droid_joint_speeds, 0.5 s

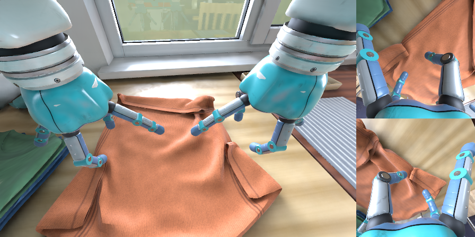R joints 74 49 -87 138 65 -81 -74, 288 -156 76, 8 1 -100, -100 1 -8, 49, tips 0 -32 122, 95 0 109, 0 31 123, -96 0 108. L joints 82 38 -92 127 -110 76 108, 307 97 69, 7 0 -100, 100 -1 7, 53, tips 0 33 123, 96 0 109, 0 -33 123, -96 0 108. Torso joints 400. Base. Head -8 45. Camera 158 -12 254, 70 -10 -71, -14 -99 0

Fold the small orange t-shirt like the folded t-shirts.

[0.09, -0.06, 0.04, -0.16, -0.04, -0.03, -0.07, 0.61, 0.000, 0.000, 0.001, 0.001, 0.000, -0.003, 0.000, -0.002, -0.001, -0.002, 0.000, 0.000, 0.09, 0.06, 0.00, -0.19, -0.03, -0.06, -0.19, 0.63, 0.000, -0.008, -0.001, 0.000, 0.000, 0.000, 0.000, 0.011, -0.001, 0.002, 0.000, 0.001, -0.003, 0.000, 0.000, 0.000, 0.00, 0.00]
